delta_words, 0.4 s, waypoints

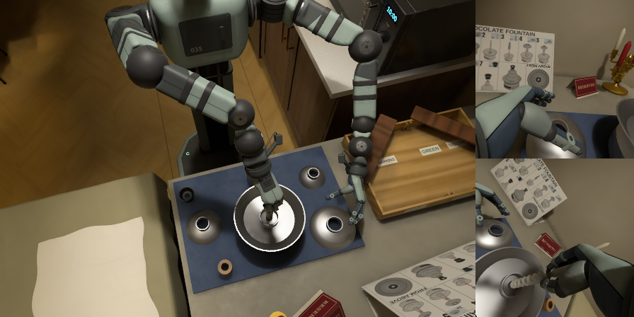R 60 850 329, 0 100 0, 48 0 -88, 15, tips 12 22 104, 17 50 105, 3 48 106, -11 43 102. L 277 990 348, -65 59 -48, -59 0 81, 81, tips 13 10 103, 18 -89 104, 3 -89 105, -11 -90 102. Base. Camera 1113, -3 88 47, 100 4 0

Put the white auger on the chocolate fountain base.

R left 1 down 1 tipaway 0 close 14t501508498i500495499m500498499r500500500 L right 52 down 23 away 24 tipaway 2 ccw 8 tipright 2 B500500500
